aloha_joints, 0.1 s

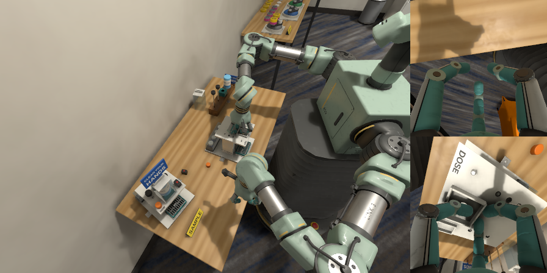R joints 98 21 -101 110 -119 97 -100, 443 -50 150, 5 -2 -100, 93 -35 6, 17, tips 0 -19 132, 14 8 133, -13 8 133. L joints 90 57 -92 120 -125 107 -61, 419 274 140, 0 0 -100, 0 -100 0, 34, tips 0 25 147, 22 -12 147, -22 -13 147. Torso joints 306. Base. Camera 494 548 884, 11 -60 -79, -99 -9 -7
[1.569, 0.997, -1.607, 2.101, -2.187, 1.865, -1.060, 0.24, 0.000, 0.025, 0.147, 0.022, -0.012, 0.147, -0.022, -0.013, 0.147, 1.709, 0.366, -1.756, 1.928, -2.071, 1.701, -1.744, 0.12, 0.000, -0.019, 0.132, 0.014, 0.008, 0.133, -0.013, 0.008, 0.133, 0.306, 0.000, 0.000, 0.000]

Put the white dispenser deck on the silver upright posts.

[1.569, 0.998, -1.607, 2.101, -2.187, 1.865, -1.060, 0.24, 0.000, 0.025, 0.147, 0.022, -0.012, 0.147, -0.022, -0.013, 0.147, 1.726, 0.369, -1.749, 1.932, -2.057, 1.712, -1.749, 0.13, 0.000, -0.019, 0.133, 0.014, 0.008, 0.133, -0.014, 0.008, 0.133, 0.306, 0.000, 0.000, 0.000]
